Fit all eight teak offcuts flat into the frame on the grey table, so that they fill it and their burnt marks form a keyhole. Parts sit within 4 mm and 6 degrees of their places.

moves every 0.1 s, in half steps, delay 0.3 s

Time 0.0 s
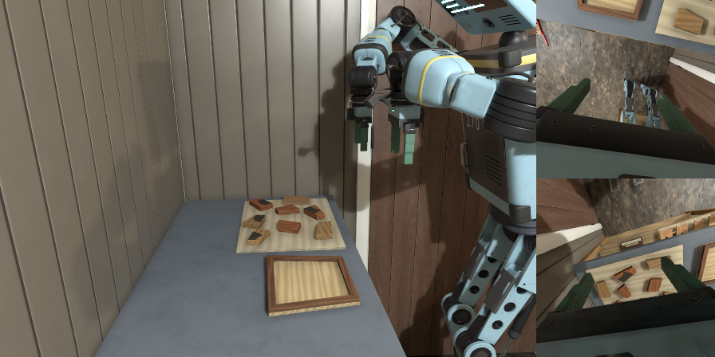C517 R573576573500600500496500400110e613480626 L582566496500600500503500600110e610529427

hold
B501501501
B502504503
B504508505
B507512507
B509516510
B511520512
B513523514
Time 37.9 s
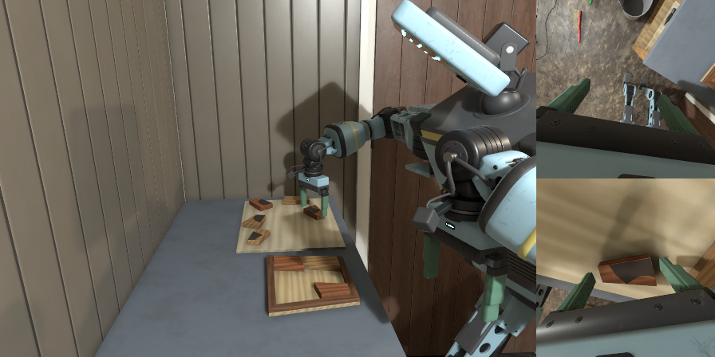C517 R535633581500600500447500585106e608561602 L571591383500600500469500595110e609569325

R500500500500500500460
R500500500500500500460
R500500500500500500460
R500500500500500500490
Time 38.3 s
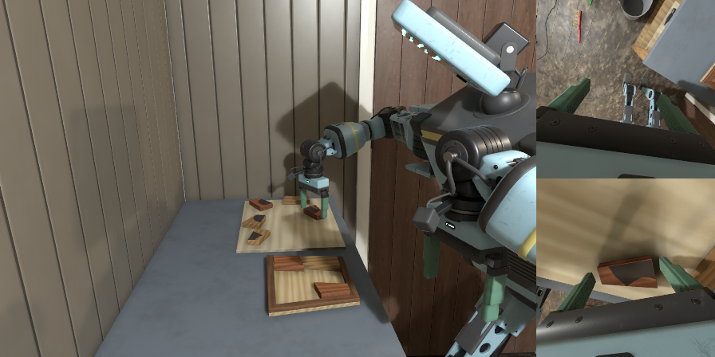C517 R535634581500600500447500585105e607561602 L571591383500600500469500595110e609569325

R500500500500500500490
R500500500500500500490
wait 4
R500486500
R501470496
R499454475500496500500
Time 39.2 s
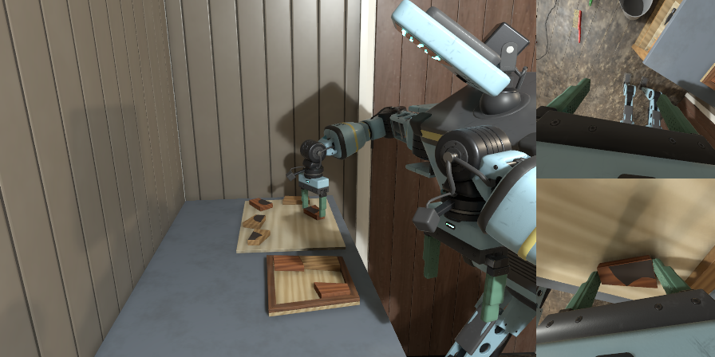C517 R535634581500600500447500585086e607561602 L571591383500600500469500595110e609569325

R494444452500490500500
R491460421500482500500e468504499
R489482395500476500500e444506496
R489494382499468498500e424502492
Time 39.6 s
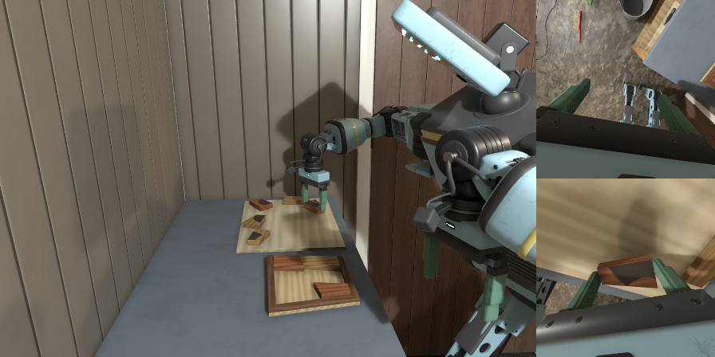C517 R535626578500600500445500583086e608560602 L571591383500600500469500595110e609569325

R490498378499462498500
R492500377500458500500
R494500378500458500500
R496500378498458501500
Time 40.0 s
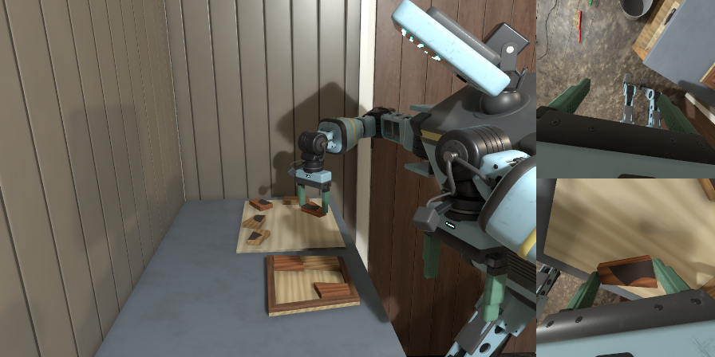C517 R533622554500600501428500570086e596561601 L571591383500600500469500595110e609569325

R496500378498458501500
R498500377499458498500
R501500379499458498500e394498426
R503500378498458501500e400494413
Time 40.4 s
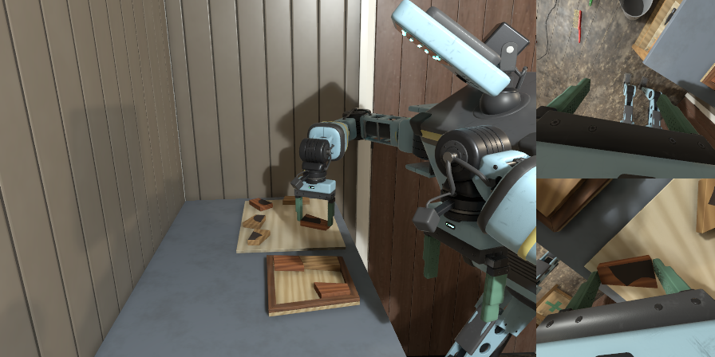C517 R532622531500600501412500547086e574560594 L571591383500600500469500595110e609569325

R503498378498460501500e406492405
R504500382500466500500
R504502390500474500500
R505510415498482501500
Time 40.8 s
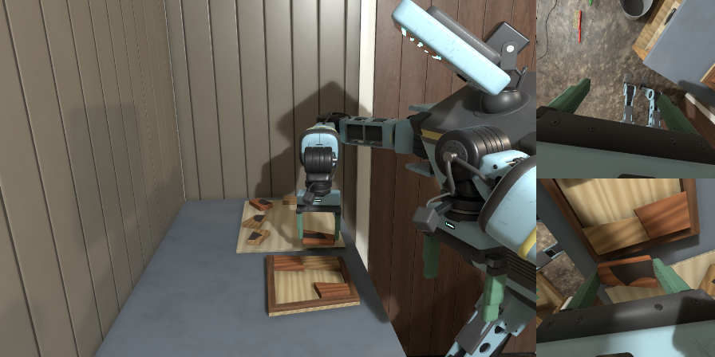C517 R532622500500600501401500512086e550560578 L571591383500600500469500595110e609569325

R505518446498490501500
R503520476498496501500
R500518494
R500512500
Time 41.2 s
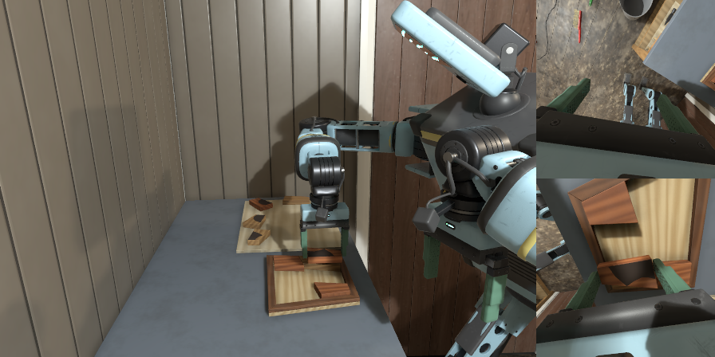C517 R533624479500600501400500494086e535560556 L571591383500600500469500595110e609569325

hold
hold
hold
R498502501
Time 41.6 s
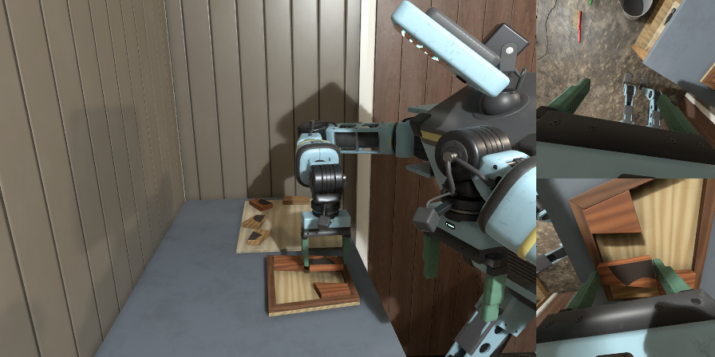C517 R533627477500600500400500493086e533563553 L571591383500600500469500595110e609569325

R498506501
R498508501
R499510498500498500500
R500510500
R499510502500502500500
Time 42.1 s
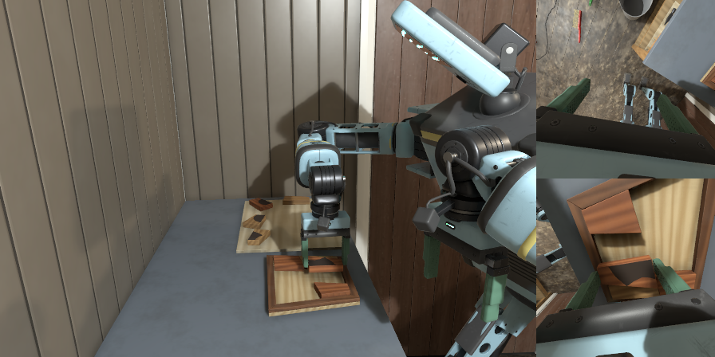C517 R533628477500600500400500493086e533563553 L571591383500600500469500595110e609569325

R497510503
R498512501
R501510502500496500500
R501508504500490500500
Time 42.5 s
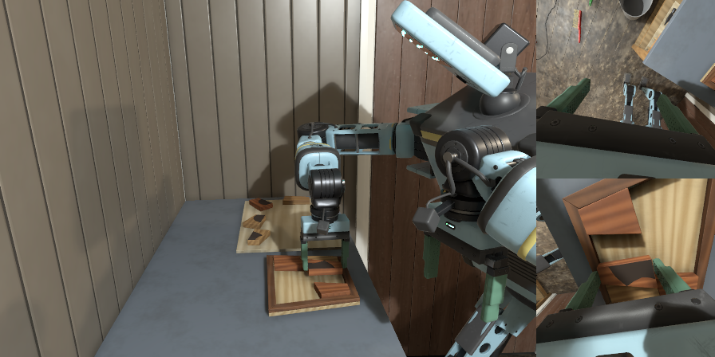C517 R533630477500600500400500493086e534564553 L571591383500600500469500595110e609569325

R502508506500488500500
R503508503
R501506502
R500502500
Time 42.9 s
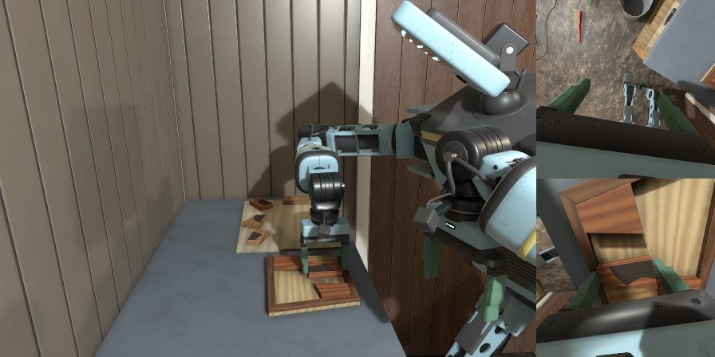C517 R533632477500600500401500489086e534565554 L571591383500600500469500595110e609569325

R500500500
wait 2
R500500500500498500510
R500500500500498500507
hold
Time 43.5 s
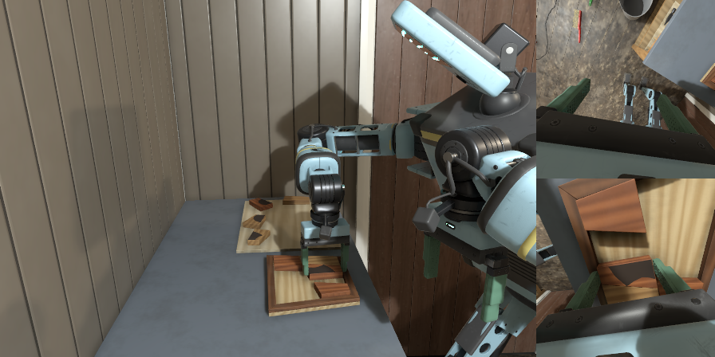C517 R533633478500600500401500487086e534566554 L571591383500600500469500595110e609569325

hold
R500498500
R499486502500502500500e501486502
R499472511500504500496
R498452536500510500500
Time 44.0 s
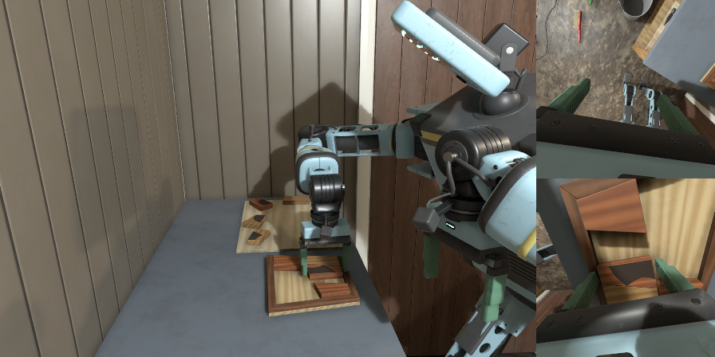C517 R533633478500600500401500486093e534566554 L571591383500600500469500595110e609569325

R496440564500516500493
R492452590500528500500
R491476607501538498494
R491490616501542498500
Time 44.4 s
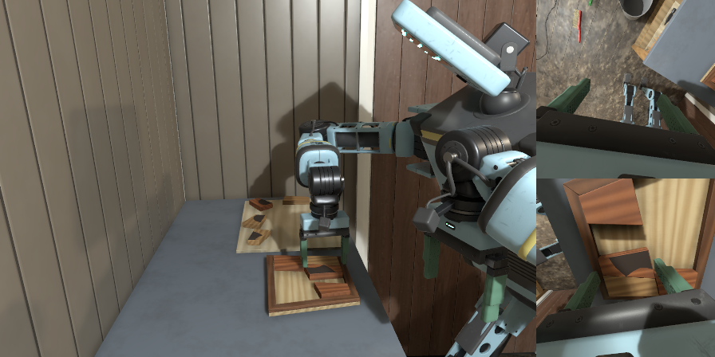C517 R533627481500600500401500490089e536562558 L571591383500600500469500595110e609569325

R492498617500546500494
R491500616500548500500
R491500616502548499497
R489500616502548499500
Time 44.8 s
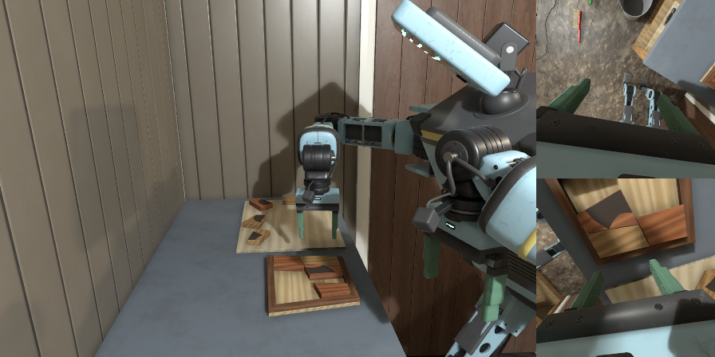C517 R531620504501600500401501516076e551560578 L571591383500600500469500595110e609569325

R489500616500546500500
R491500616500546500500
R491500616502548499500e575502527
R491500616502548499500e567506521
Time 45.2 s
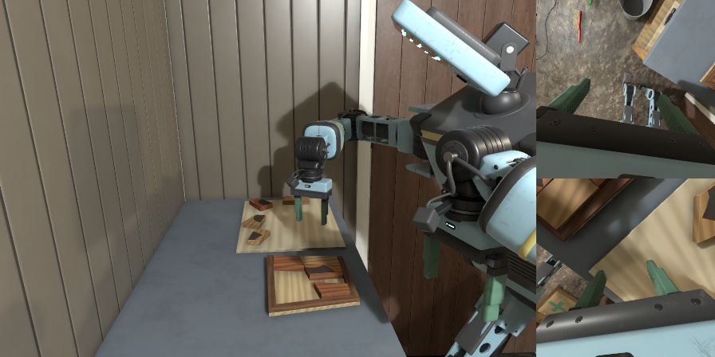C517 R529620530501600500414501551067e572560593 L571591383500600500469500595110e609569325

R489500616500546500500e559506515
R489500616501546502500e552502511
R491502616502548501500e540502507
R491500616502548499500e526504504
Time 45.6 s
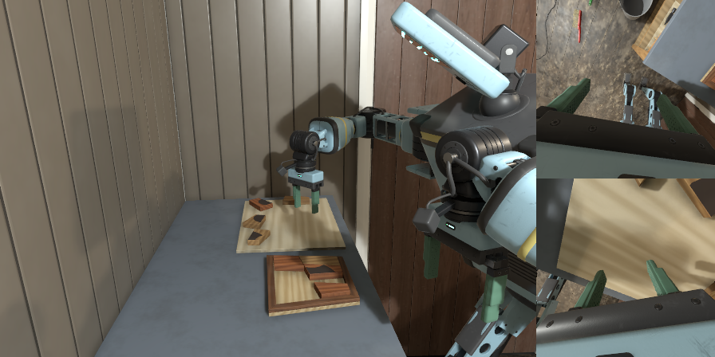C517 R527620552501600500435501576067e589560600 L571591383500600500469500595110e609570325

R489500616500546500500
R489500616500546500500
R491502616502544499500
R491506607502538501500
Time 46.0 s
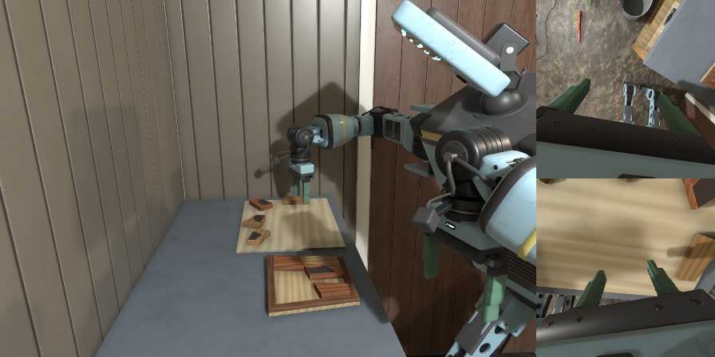C517 R525620581501600500470501595067e599561602 L571591383500600500469500595110e609569325

R491512593502528501500e483502499
R492516563502518499500e485508498
R494514535502510499500
R496508514
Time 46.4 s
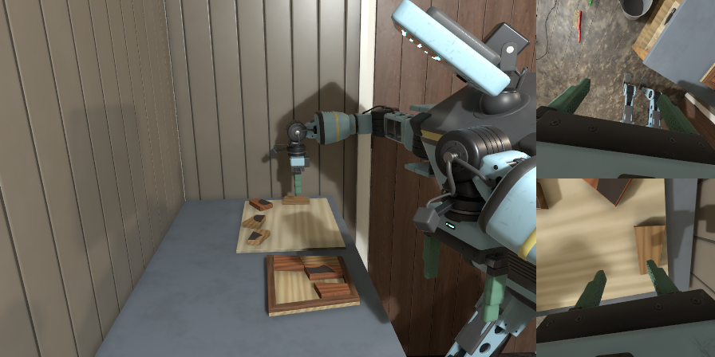C517 R523621607501600499503501600067e599560602 L571591383500600500469500595110e609569325

hold
hold
hold
R500508500501500502500
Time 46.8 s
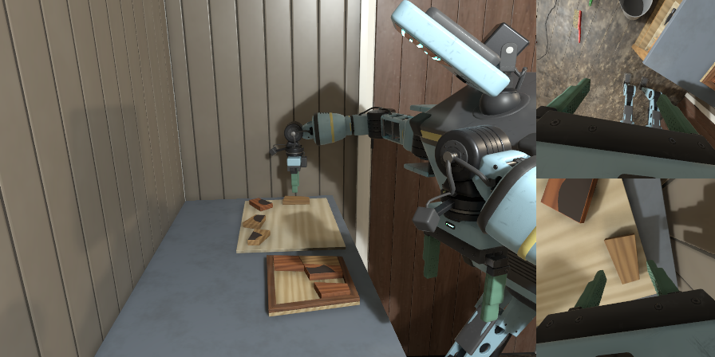C517 R522624616501600500512500599067e597561601 L571591383500600500469500595110e609569325

R500518500
R501534498
R499544498
R500538500
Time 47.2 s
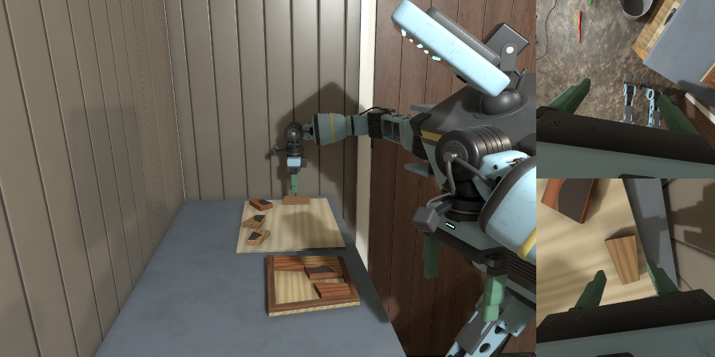C517 R521624616500600500512500599067e597561601 L571591383500600500469500595110e609569325

R500524500
R500510500
hold
R500500500
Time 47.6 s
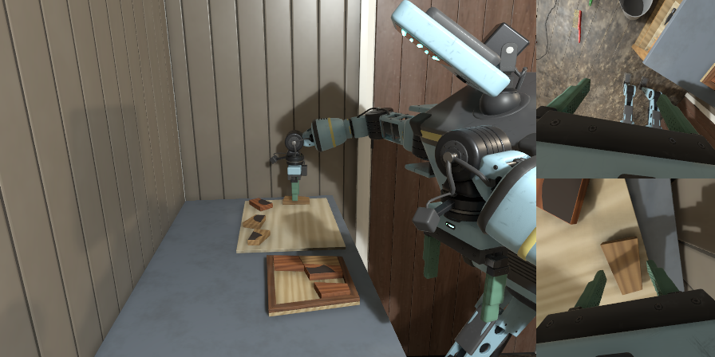C517 R522632616500600500512500599067e596561601 L571591383500600500469500595110e609569325

R500500500500500500460
R500500500500500500460
R500500500500500500460
R500500500500500500460
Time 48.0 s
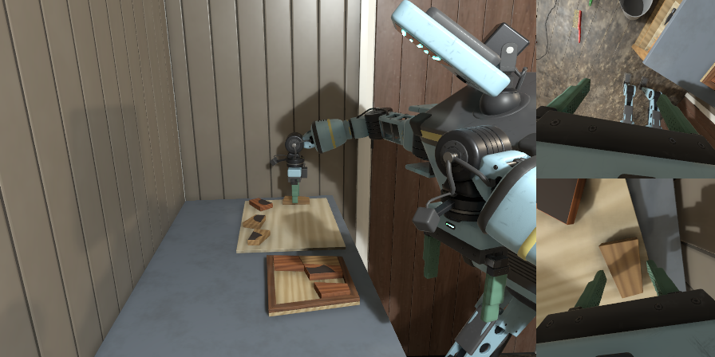C517 R522634616500600500512500599067e595561601 L571591383500600500469500595110e609569325

R500500500500500500490
R500500500501500502490
R500500500501500502490
hold
hold
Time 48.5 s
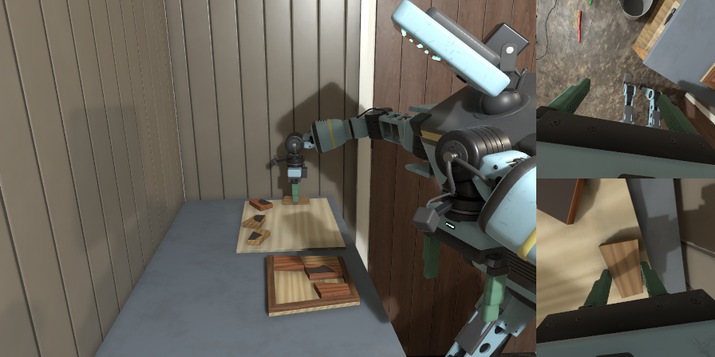C517 R522634616500600500512500599048e595561601 L571591383500600500469500595110e609569325

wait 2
R500488500
R499474496
R499454482
R498444459
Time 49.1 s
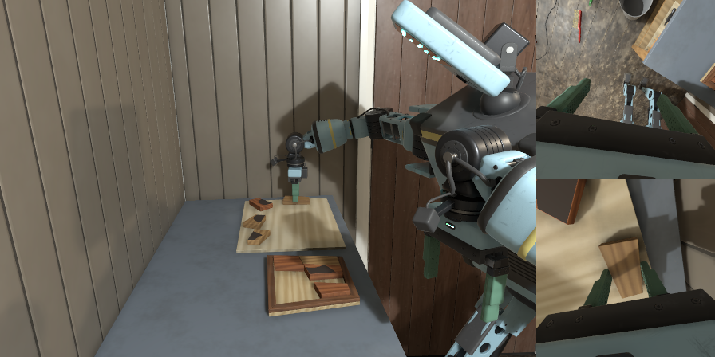C517 R522633616499600500512500599048e596561601 L571591383500600500469500595110e609569325

R497458428499498498500e509504501
R496478403e500506500
R493490389500498500500e491502499
R494498385498496501500
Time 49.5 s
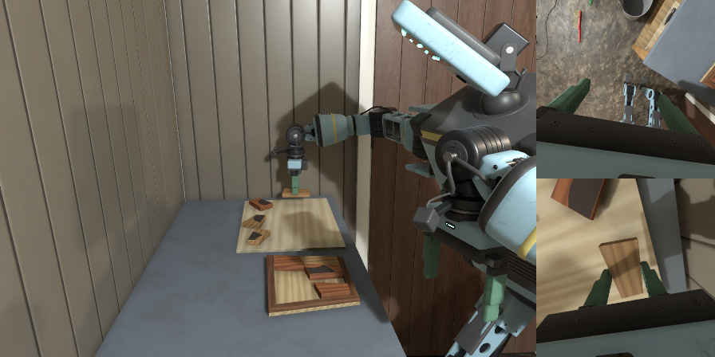C517 R521623610499600501512500599048e598560601 L571591383500600500469500595110e609569325

R494500383
R494500383498496499500
R494500383499494498500
R494500383500494500500
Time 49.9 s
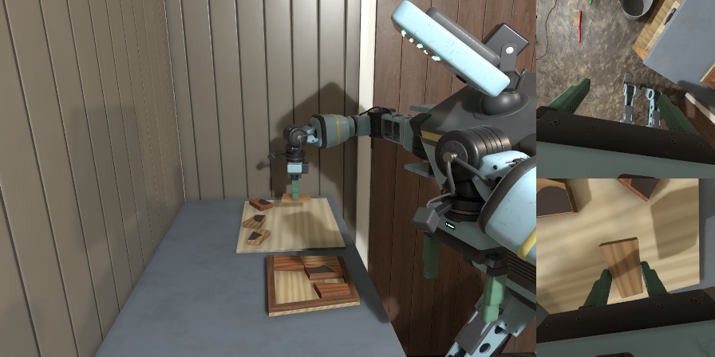C517 R520622588499600501510499599048e597561601 L571591383500600500469500595110e609569325

R494500383498494501500
R494500385498494501500
R494500385500494500500
R492500385500492500500
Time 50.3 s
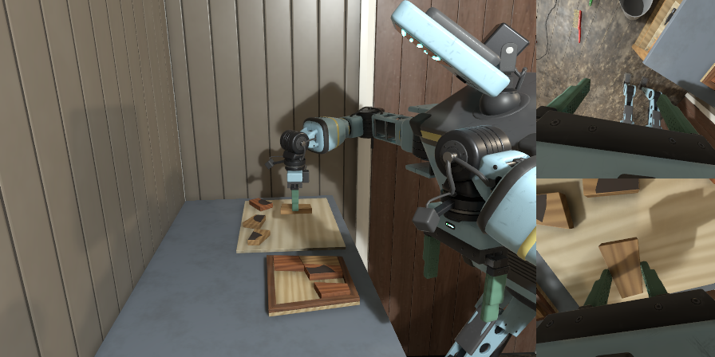C517 R519622559500600500506500600048e587560599 L571591383500600500469500595110e609569325

R494500383499492498500e416494457
R494500383499492498500e415492448
R492498385500492500500e417492442
R494500385498494501500e418496429
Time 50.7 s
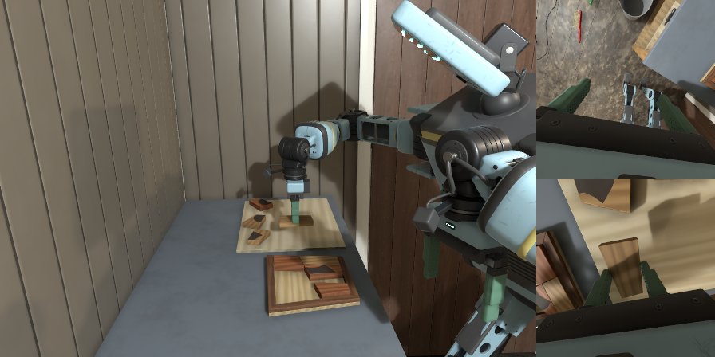C517 R518622537499600500501500600048e571561593 L571591383500600500469500595110e609569325

R494498383498494501500e423496425
R494500385500494500500e427498418
R494500385500496500500e433500412
R494498385500496500500e440500405
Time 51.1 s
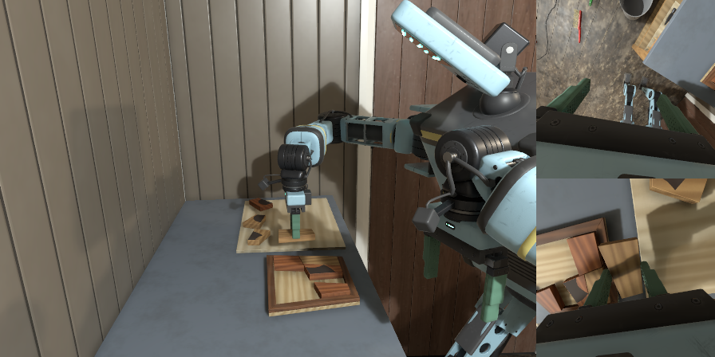C517 R516622507500600500496500600048e552559579 L571591383500600500469500595110e609569325

R494498383498496501500e446500399
R496500384498496501500e454500397
R495500389
R494502399
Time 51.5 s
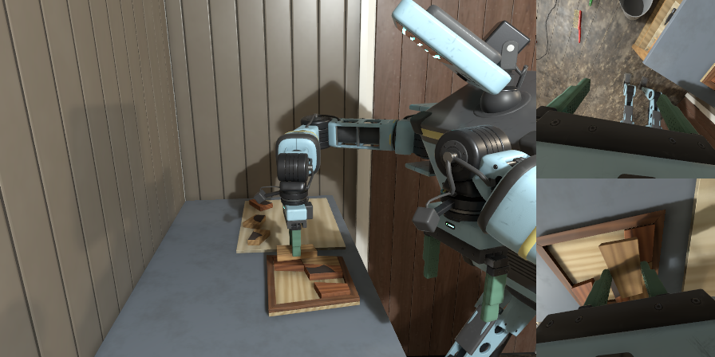C517 R515622482500600501492499600048e536559559 L571591383500600500469500595110e609569325

R496510426
R499520454
R498522480
R499518496
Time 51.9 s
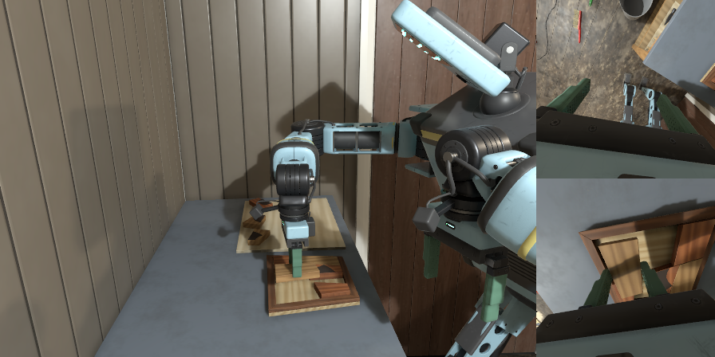C517 R514622458500600500490500600048e528559536 L571591383500600500469500595110e609569325

hold
R500504500
R500500500
hold
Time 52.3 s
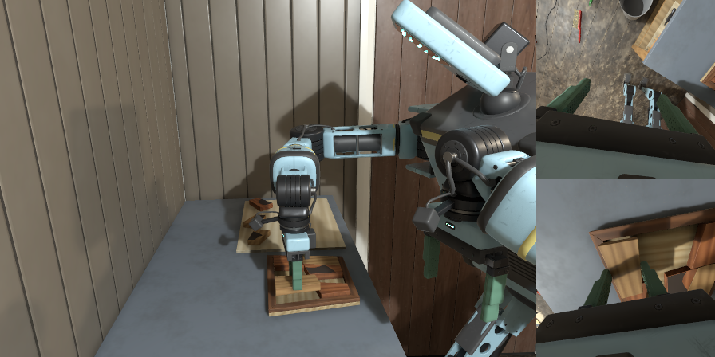C517 R514626454500600500491500600048e527562530 L571591383500600500469500595110e609569325

hold
R498504501500498500500
R498510501
R500512500
R499510498502500501500
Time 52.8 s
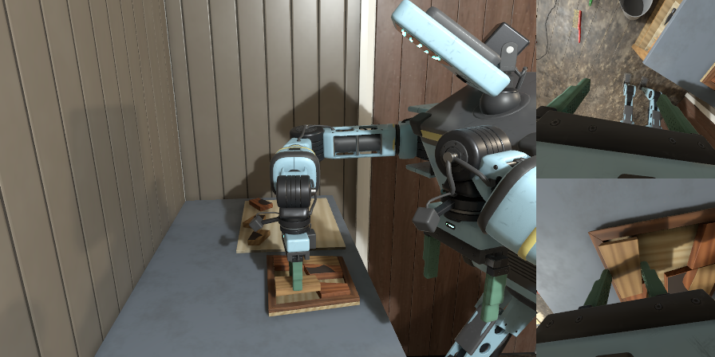C517 R514627454500600500490500600048e527562530 L571591383500600500469500595110e609569325

R500510500
R502510501500500500500
R502510501
R502510499
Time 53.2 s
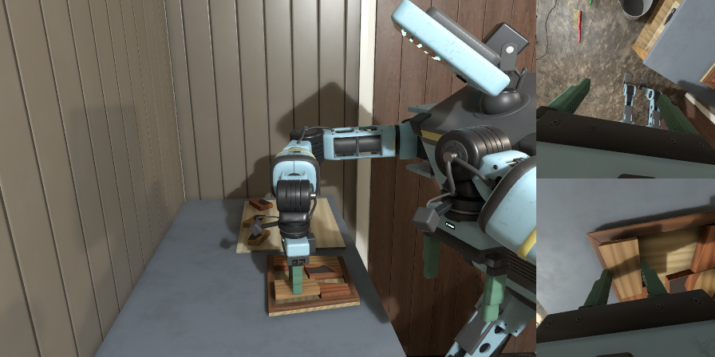C517 R513629454500600501490499599048e527563529 L571591383500600500469500595110e609569325

R500510500
R499510498
R499508498500502500500
R500508500
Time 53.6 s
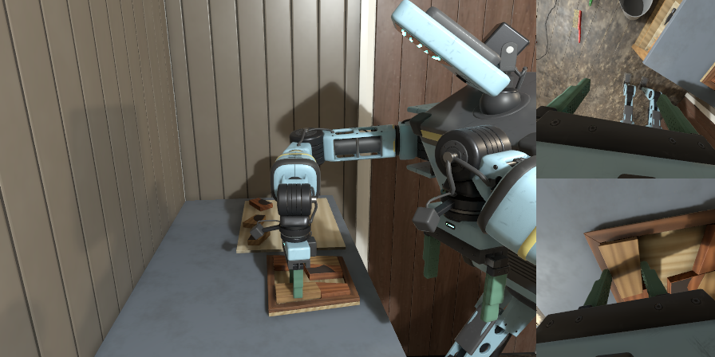C517 R514631454500600501490499599048e527564529 L571591383500600500469500595110e609569325

hold
hold
hold
hold
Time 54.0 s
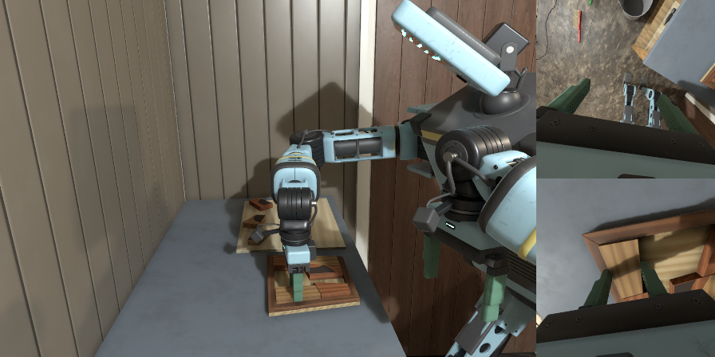C517 R514633454500600501491499600048e527565529 L571591383500600500469500595110e609569325

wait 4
R500500500500500500510
R500500500500500500507
hold
hold
R501496502
R499484504
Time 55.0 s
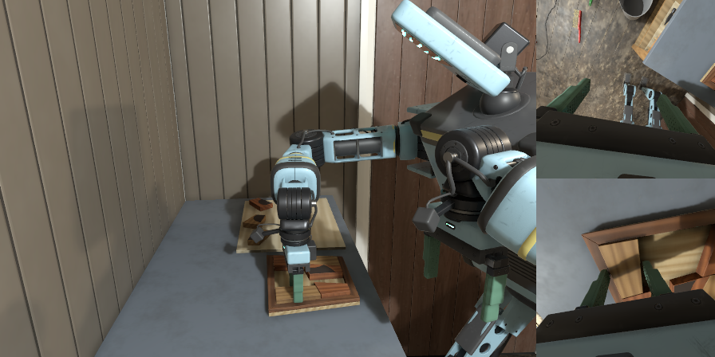C517 R514633454500600501491499600055e527565529 L571591383500600500469500595110e609569325

R496466516500496500503
R489446541500492500500
R483442568500488500506
R476460593500482500500
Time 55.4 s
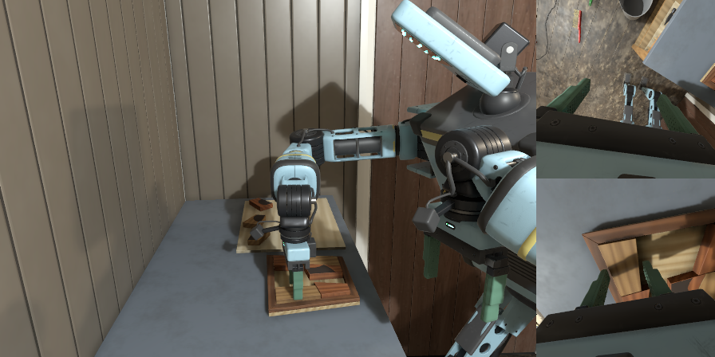C517 R514632455500600501491499600055e527565530 L571591383500600500469500595110e609569325

R473480611500474500504
R470492616500468500500
R470500616502464499504e541494586
R470502616501462498500e542494577
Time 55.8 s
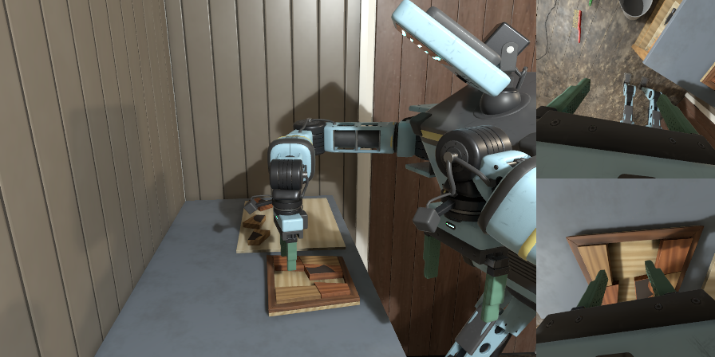C517 R509621472499600500478500598066e530560543 L571591383500600500469500595110e609569325

R470500614499460498500e545498572
R470500616500460500500e548502567
R470498616501462502500e547500559
R472500615502462499500e547500552
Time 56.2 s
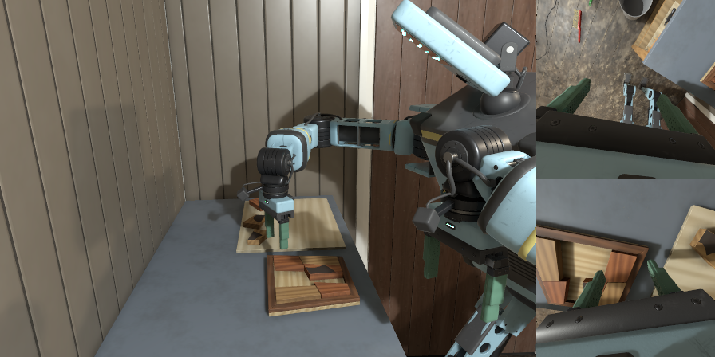C517 R503620497500600500452500588070e539559563 L571591383500600500469500595110e609569325

R470502616502460499500
R470502614500460500500
R470502614500462500500
R470498616500464500500
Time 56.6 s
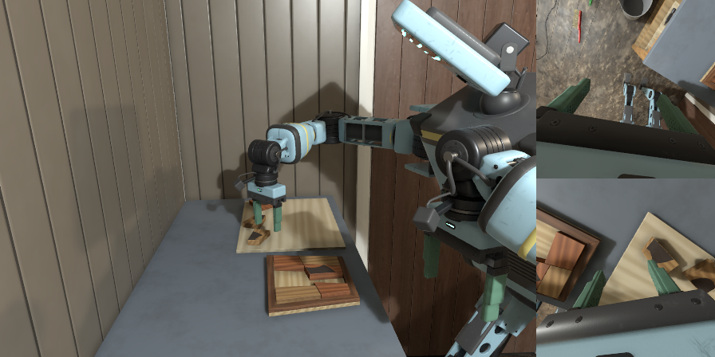C517 R496620523500600500429500570070e549559577 L571591383500600500469500595110e609569325

R472502613500470500500
R474508606502476499500
R477514591502482501500
R485516559501488502500
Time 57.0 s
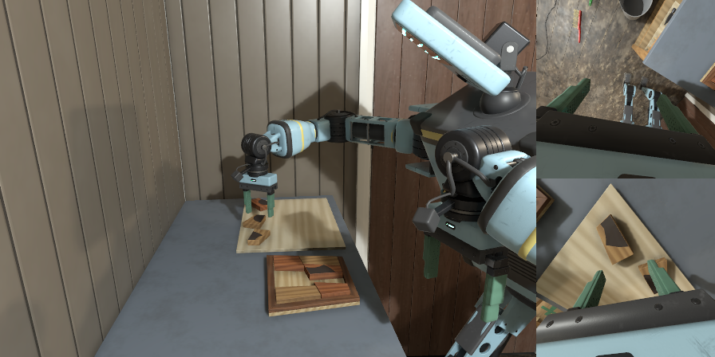C517 R490620546501600499413501550070e557560584 L571591383500600500469500595110e609569325

R491514532
R497508511
hold
hold
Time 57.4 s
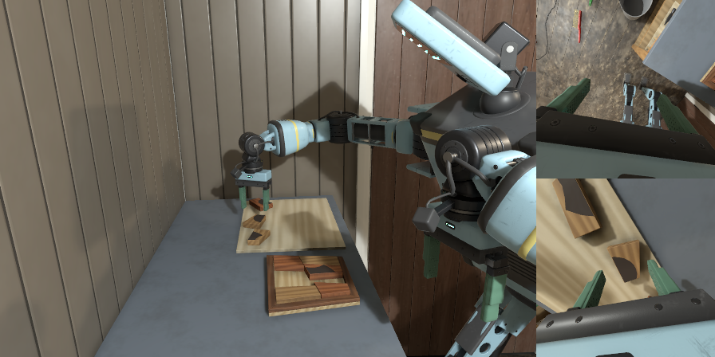C517 R485623565500600499407501537070e560561586 L571591383500600500469500595110e609569325

hold
hold
hold
R499500498
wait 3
R502508499502498499500
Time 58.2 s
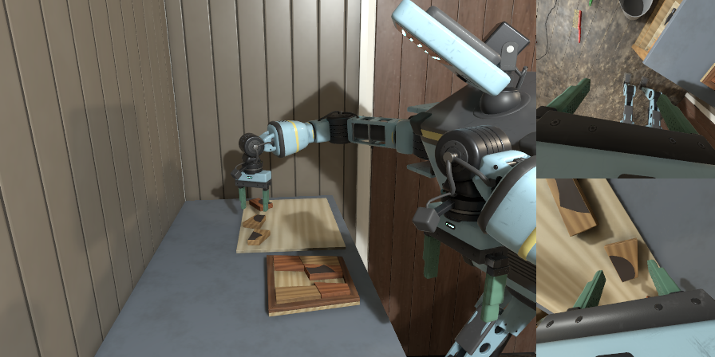C517 R485624566500600499407500537070e560561586 L571591383500600500469500595110e609569325

R502518499
R502534499
R500544500e493504496
R500538500
R498522501
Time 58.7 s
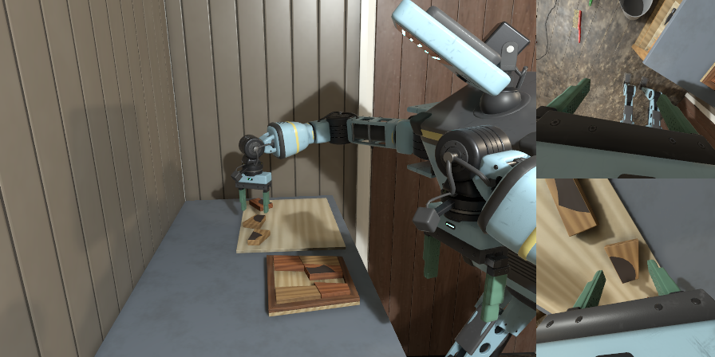C517 R485625566500600500407500536070e559561585 L571591383500600500469500595110e609569325

R500510500
hold
hold
R500500500500500500460
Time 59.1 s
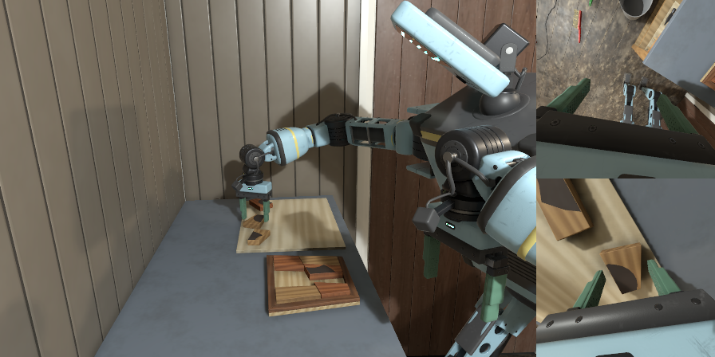C517 R485633566500600500407500536070e558562585 L571591383500600500469500595110e609569325

R500500500500500500460
R500500500500500500460
R500500500500500500490
R500500500500500500490
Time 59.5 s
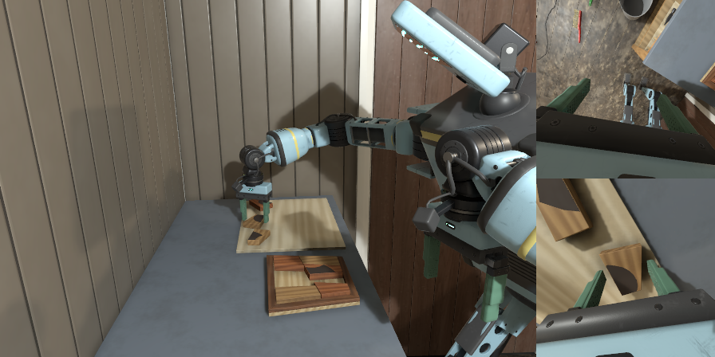C517 R485634566500600500407500536062e558563585 L571591383500600500469500595110e609569325

R500500500500500500490
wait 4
R500486500
R501470496
R508452479500506500500
R514444456500512500500
